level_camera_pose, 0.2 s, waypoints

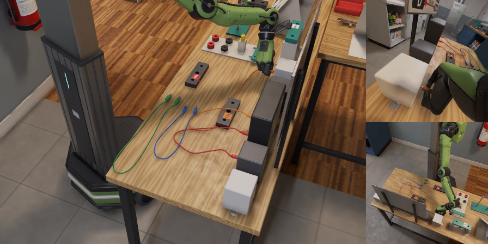R 351 1002 1280, 25 97 -3, -41 8 -91, 1, tips 17 35 106, 19 56 107, 7 45 63, -10 43 56. Base. Camera 1042, 0 71 71, 100 0 0
R588750570525597497459508409001t500500500i500500500m500500500r500500500 B500500500

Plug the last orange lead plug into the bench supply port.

R588750570525597497459508409000t503517491i503485490m500499500
